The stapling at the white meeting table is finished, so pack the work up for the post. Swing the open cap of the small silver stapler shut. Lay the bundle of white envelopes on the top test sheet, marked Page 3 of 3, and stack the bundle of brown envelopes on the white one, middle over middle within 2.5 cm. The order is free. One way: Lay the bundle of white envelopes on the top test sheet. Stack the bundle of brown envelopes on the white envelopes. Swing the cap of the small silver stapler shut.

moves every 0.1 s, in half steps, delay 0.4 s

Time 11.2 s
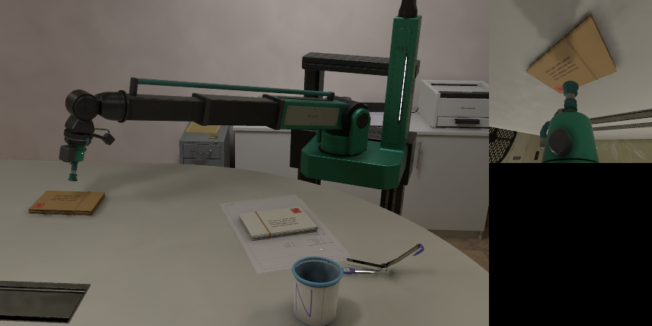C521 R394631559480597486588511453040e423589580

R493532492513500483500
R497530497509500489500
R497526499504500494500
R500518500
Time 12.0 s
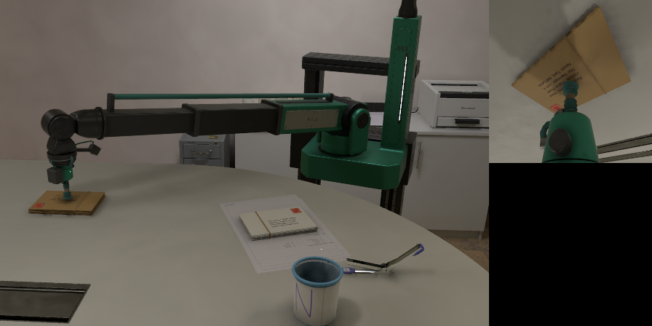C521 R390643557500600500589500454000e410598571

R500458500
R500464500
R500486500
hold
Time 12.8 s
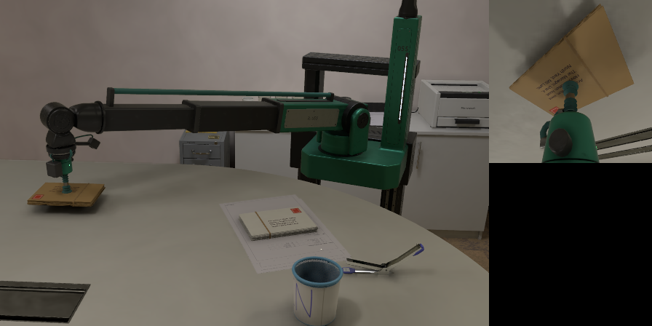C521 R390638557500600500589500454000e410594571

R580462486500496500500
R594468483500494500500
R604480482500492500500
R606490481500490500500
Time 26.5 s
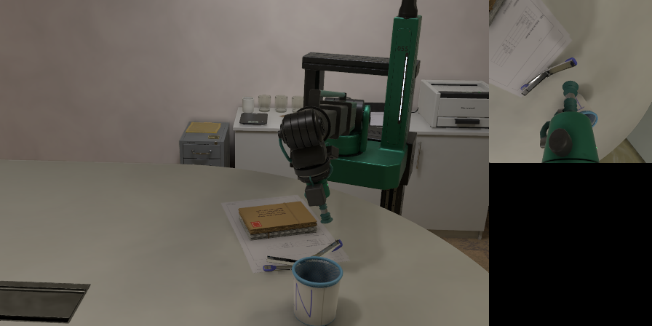C521 R542619483525597497593475473040e536579508

R477546499502496531500
R487542498501496521500
R493532498499498511500
R496514499
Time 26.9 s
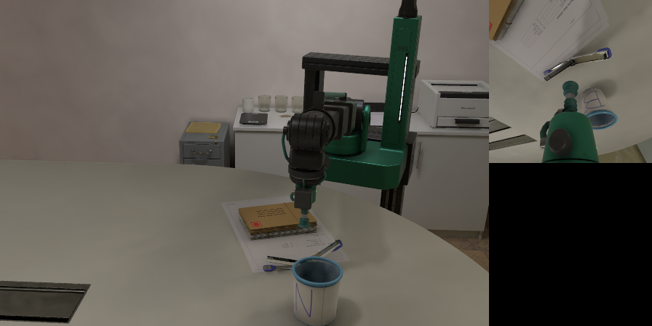C521 R530625484494600498597506477040e540584509

R498504501
hold
hold
R500518500
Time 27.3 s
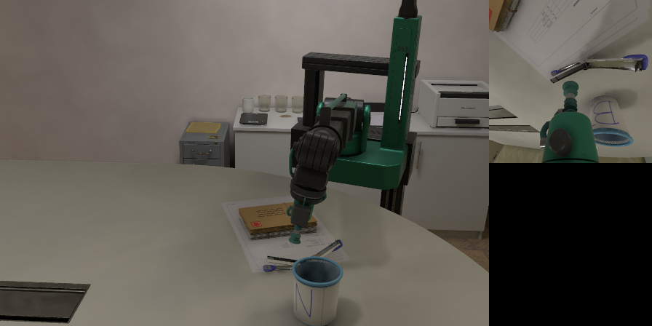C521 R528632484481598499596518479040e542590509

R500534500
R503542501
R504538501
R511526501
R515516501
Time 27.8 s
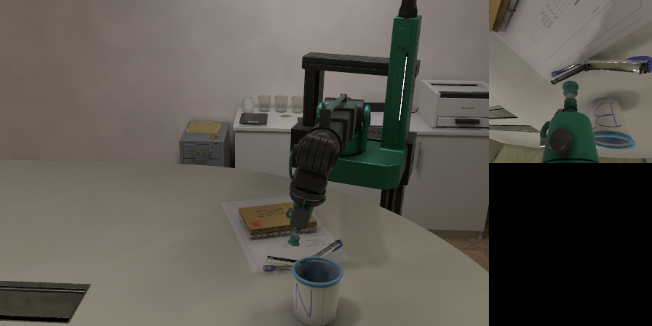C521 R527634484481598499596518479040e542591509

R522508501
R522504503
R524500502
R527500504
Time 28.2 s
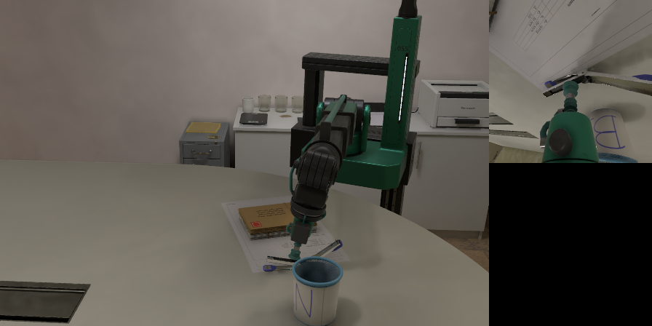C521 R529641484481598499596518479040e543598509

R532500506500498500500
R537500509500496500500
R542500513
R549500515499496498500
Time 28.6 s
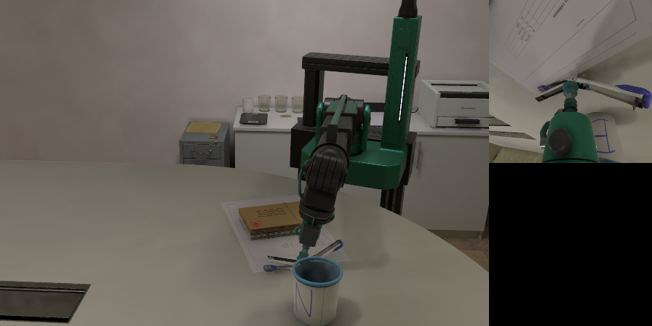C521 R534642485481598499596518479040e549599510

R554500516497496499500
R554500516
R554500518500496500500
R555500519500496500500
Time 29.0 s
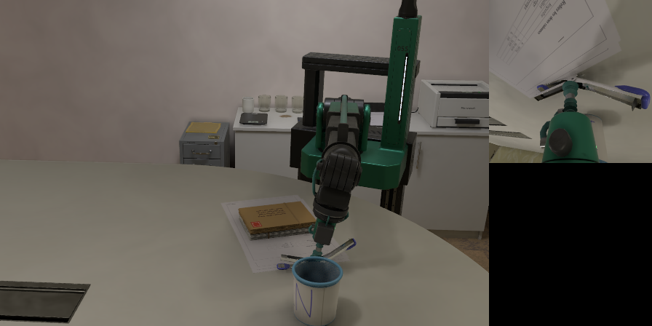C521 R541643486481598498596518480040e554599511

R553500520498496501500
R554500522497496499500
R552498523499496498500
R552498523500496500500
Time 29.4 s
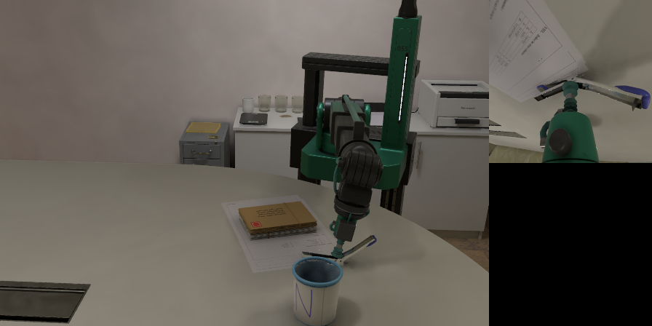C521 R552643489481598497597518483040e564599515

R552500523500496500500
R550500523498496501500
R549500521
R545500521499498498500
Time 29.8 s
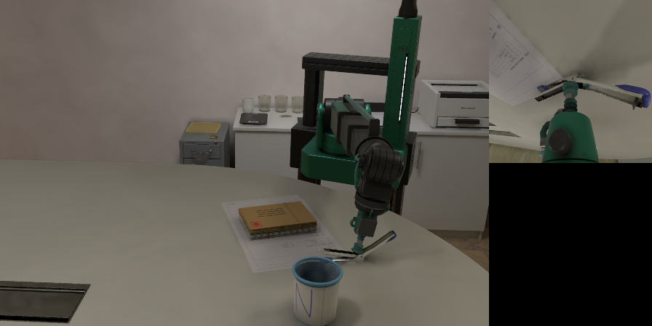C521 R563642494482598495597517485040e574599521

R535500516
R523500511
R510500505
hold
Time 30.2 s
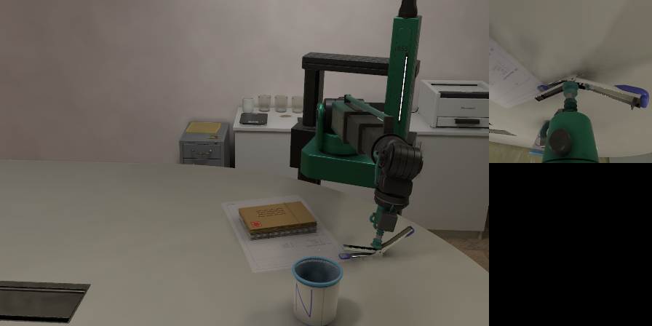C521 R575642499481598494598518488040e586599527

hold
hold
R506500500
R511500502
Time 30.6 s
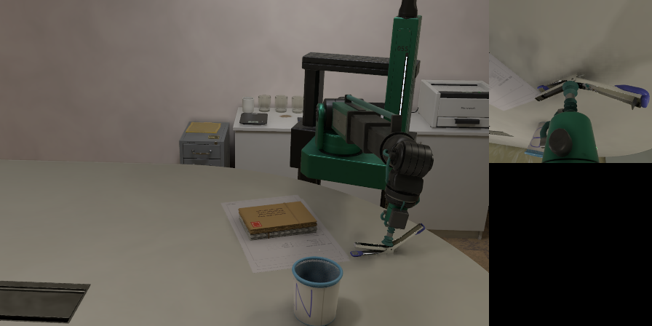C521 R580642501482598494598517488040e588599528

R513500502
R509496503
R502482506
R496466512497502503500
R496454525489506510500
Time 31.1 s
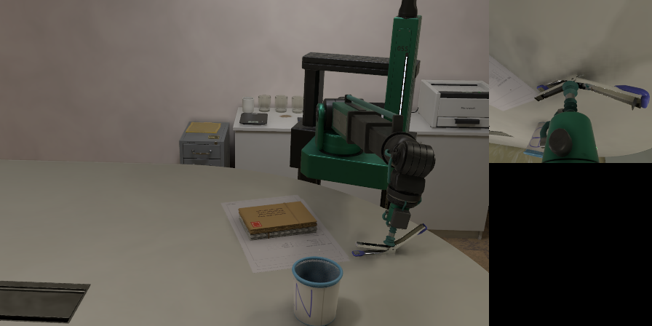C521 R581642501482598494598517488040e589599528

R501448535482510517500
R515448539477514520500
R529454535475514521500
R540464525477512518500
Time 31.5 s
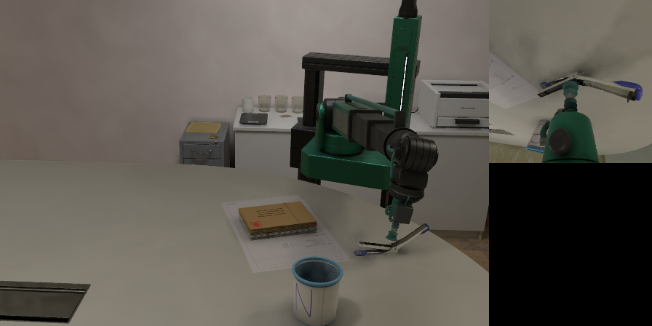C521 R582639502482598493598518488040e590596530

R543472515480510515500
R536484507489506510500
R525490504494504506500
R511496502
